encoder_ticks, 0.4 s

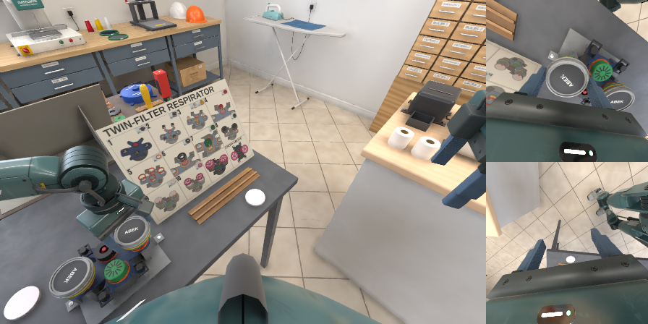R joints 86 77 -62 124 -77 110 -17, 334 -328 316, 0 1 -100, -91 41 1, 88. L joints 85 66 -105 126 -103 76 123, 346 257 112, 0 0 -100, -87 49 0, 76. Torso joints 499. Base. Head 0 45. Camera 111 0 570, 71 0 -70, 0 -100 0
3023,2928,1341,3460,1176,3297,1856,88,3020,2796,854,3483,875,2913,3444,76,499,0,0,2048,2048,2556

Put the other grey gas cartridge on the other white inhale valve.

3023,2929,1341,3460,1176,3297,1855,88,3016,2804,852,3482,870,2909,3437,72,499,0,0,2048,2048,2556
